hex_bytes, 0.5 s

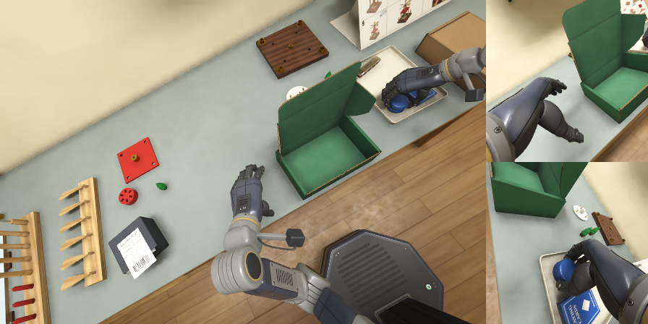R 378 654 415, 0 100 -1, -95 0 30, 43, tips 15 16 124, 21 74 126, 4 75 126, -13 71 122, -28 72 109. L -43 557 131, 23 93 29, 20 25 -95, 96, tips 16 12 123, 21 -106 124, 4 -106 125, -13 -107 122, -28 -103 103. Base. Camera 1484, -17 92 35, 98 18 0

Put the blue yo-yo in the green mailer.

802801729800800800C1880586F7E77F67A67EB7FE7B17ED8047EA80080C7EA800800800800800800800000800800800800800800800800800800800800800800800800800800
